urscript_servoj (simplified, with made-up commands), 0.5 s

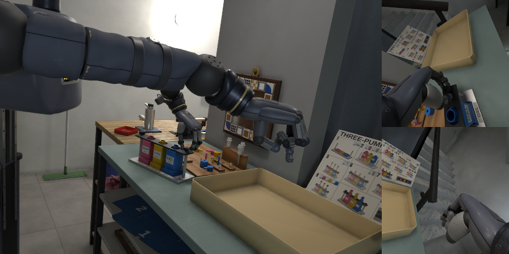R joints 95 62 -98 96 41 -40 61, 688 -331 296, 43 1 -90, 90 0 43, 0, tips 21 44 80, 18 47 124, 6 44 75, -10 40 66, -22 39 60. L joints 103 56 -129 123 43 -42 67, 482 196 130, -1 1 -100, -92 39 1, 17, tips 16 -32 124, 24 -64 125, 6 -64 124, -10 -41 57, -22 -41 52. Torso joints 788. Base. Camera 508 -893 456, -2 98 -22, 99 5 12
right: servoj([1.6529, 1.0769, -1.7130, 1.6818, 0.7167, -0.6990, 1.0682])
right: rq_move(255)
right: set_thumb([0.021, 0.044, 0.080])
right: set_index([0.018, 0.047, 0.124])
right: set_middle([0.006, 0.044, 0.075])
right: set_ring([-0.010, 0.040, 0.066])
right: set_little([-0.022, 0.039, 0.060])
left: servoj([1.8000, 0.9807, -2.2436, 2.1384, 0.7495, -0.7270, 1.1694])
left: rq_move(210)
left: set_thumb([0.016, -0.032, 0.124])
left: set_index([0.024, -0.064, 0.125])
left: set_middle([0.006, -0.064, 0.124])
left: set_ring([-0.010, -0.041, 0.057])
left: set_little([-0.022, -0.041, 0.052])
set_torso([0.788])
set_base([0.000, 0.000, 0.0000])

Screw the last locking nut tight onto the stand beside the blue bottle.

right: servoj([1.6522, 1.0768, -1.7133, 1.6805, 0.7167, -0.6980, 1.0680])
right: set_index([0.018, 0.048, 0.125])
right: set_little([-0.023, 0.038, 0.060])
left: servoj([1.9308, 0.9558, -2.4063, 2.0479, 1.0698, -0.4208, 0.6482])
left: rq_move(248)
left: set_thumb([0.015, -0.044, 0.120])
left: set_index([0.023, -0.058, 0.123])
left: set_middle([0.006, -0.059, 0.123])
left: set_ring([-0.011, -0.042, 0.057])
left: set_little([-0.021, -0.041, 0.052])
set_base([0.000, 0.000, -0.0003])
